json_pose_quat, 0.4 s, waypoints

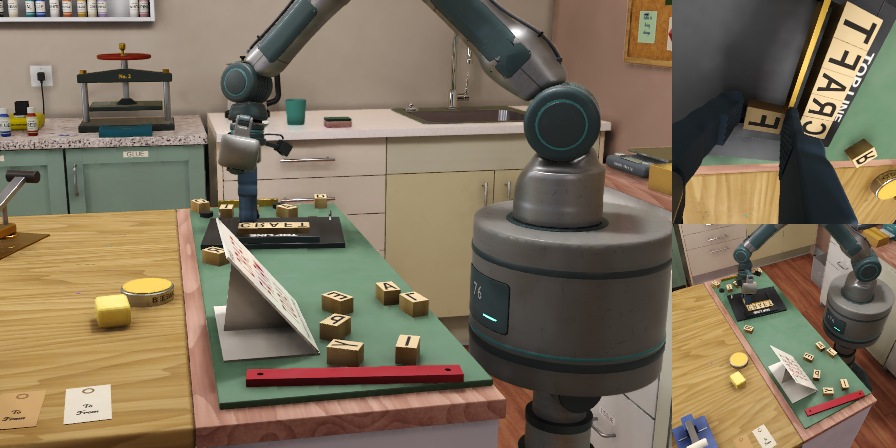R 527 -272 51, 5 18 -98, 24 95 19, 44. Base. Camera 817 1267 429, -28 -93 -24, -96 29 0
{"arm": {"position": [0.527, -0.272, 0.051], "rotation": [0.014, 0.121, 0.988, 0.095], "gripper": 0.044}, "base": [0.000, 0.000, 0.000]}

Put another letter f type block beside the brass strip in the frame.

{"arm": {"position": [0.525, -0.272, 0.059], "rotation": [0.022, 0.120, 0.978, 0.166]}}
